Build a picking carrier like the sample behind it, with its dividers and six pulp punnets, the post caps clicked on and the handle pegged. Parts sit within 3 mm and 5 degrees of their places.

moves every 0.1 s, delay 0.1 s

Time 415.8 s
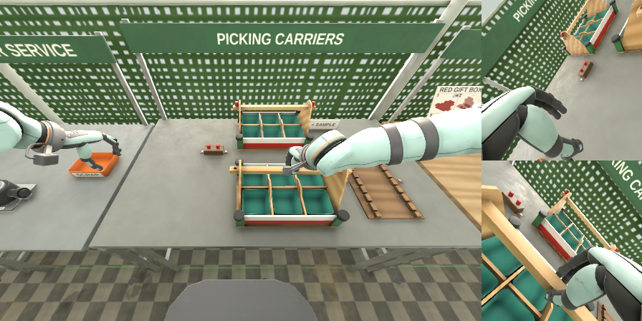C548 R541603333499600502494498600018t514524605i518554606m504554606e610529290 L411585327500600500467500406044t513489604i518433605m503432605e372528240 E500542

Rt500499500i500503500m500503500
Rt500498500i500503500m500503500
Rt499492500i500507500m500508500
hold
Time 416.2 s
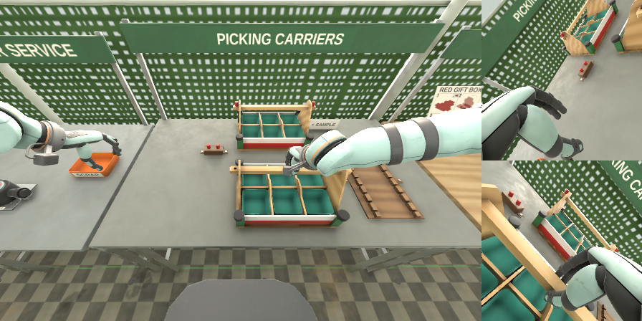C548 R541603333499600502494498600024t514521605i518558606m504558606e610529290 L411585327500600500467500406044t513489604i518433605m503432605e372528240 E500542

hold
Rt499498499i500502499
hold
hold
hold
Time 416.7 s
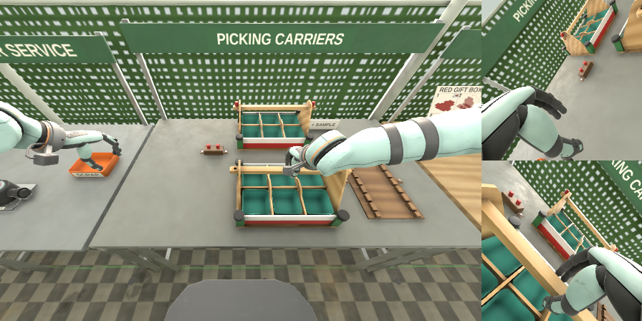C548 R541603333499600502494498600034t513516604i518563605m504563606e610529290 L411585327500600500467500406044t513489604i518433605m503432605e372528240 E500542

hold
R501490499 L506502505500499500500t500497500i500503500m500503500
R501481499 L512507512500498500500t500495500i500505500m500505500
R504475500 L519513523500496500500t500495500i500505500m500505500
R511473502500498500500e509484484 L527518532500495500500t500495500i500504500m500505500
